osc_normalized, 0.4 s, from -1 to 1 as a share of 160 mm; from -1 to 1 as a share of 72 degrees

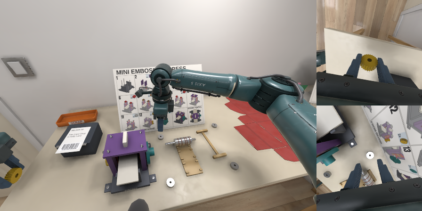R 461 -71 967, -1 1 -100, 98 -21 -1, 39. L 333 383 951, 1 0 -100, 100 5 1, 37. Base. Head -8 35. Camera 117 -12 1306, 81 -11 -57, -14 -99 0

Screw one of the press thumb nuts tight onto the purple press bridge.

[0.012, -0.019, -0.145, -0.001, -0.004, 0.115, 0.29, 0.000, 0.000, 0.000, 0.000, 0.000, 0.000, 0.99, 0.000, 0.000, 0.000, 0.000, 0.000]
